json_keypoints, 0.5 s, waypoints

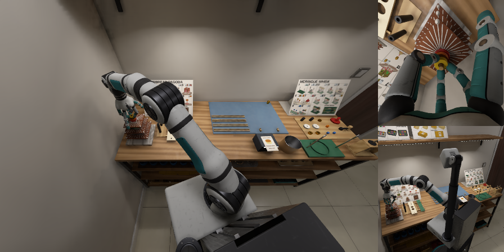R 663 313 1091, 2 -2 -100, 56 83 0, 22, tips 0 -18 146, 94 -30 144, 12 16 146, -11 15 147, -89 -29 145. Base. Camera 14 163 1685, 58 -22 -78, -35 -94 0
{"arm": {"points": [660.6, 315.4, 1211.3, 651.1, 296.1, 1091.3, 675.0, 330.9, 1091.3], "thumb": [0.0, -18.5, 146.4], "index": [93.5, -30.5, 143.7], "middle": [11.6, 15.8, 146.3], "ring": [-11.5, 15.5, 146.5], "little": [-88.8, -28.8, 145.1]}, "base": [0.0, 0.0, 0.000]}

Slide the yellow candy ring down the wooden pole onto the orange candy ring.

{"arm": {"points": [660.9, 314.7, 1203.6, 651.8, 295.9, 1083.6, 674.9, 329.6, 1083.6], "thumb": [0.0, -19.0, 147.0], "index": [93.4, -30.4, 143.8], "middle": [11.7, 15.8, 146.4], "little": [-89.6, -28.7, 145.2]}}
